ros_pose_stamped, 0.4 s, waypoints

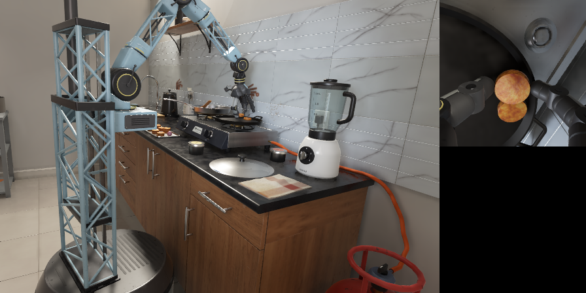R 747 -91 989, 19 3 -98, 96 18 19, 43, tips 0 -35 176, 30 104 172, 0 32 177, -30 104 172. Base. Camera -464 -1168 1157, 68 69 -23, 72 -69 7
pose: {position: {x: 0.7468, y: -0.0907, z: 0.9893}, orientation: {x: 0.635, y: 0.766, z: 0.072, w: 0.064}}
gripper: {position: 0.0434}
thumb: {thumb_x: 0.0000, thumb_y: -0.0349, thumb_z: 0.1757}
index: {index_x: 0.0303, index_y: 0.1040, index_z: 0.1720}
middle: {middle_x: 0.0000, middle_y: 0.0318, middle_z: 0.1773}
ring: {ring_x: -0.0303, ring_y: 0.1040, ring_z: 0.1720}
base: {forward: 0.0000, left: 0.0000, turn_left: 0.000}

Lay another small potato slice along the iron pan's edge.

pose: {position: {x: 0.7459, y: -0.0862, z: 1.0051}, orientation: {x: 0.635, y: 0.766, z: 0.072, w: 0.063}}
gripper: {position: 0.0599}
thumb: {thumb_x: 0.0000, thumb_y: -0.0453, thumb_z: 0.1758}
index: {index_x: 0.0303, index_y: 0.1220, index_z: 0.1590}
middle: {middle_x: 0.0000, middle_y: 0.0387, middle_z: 0.1783}
ring: {ring_x: -0.0303, ring_y: 0.1220, ring_z: 0.1590}
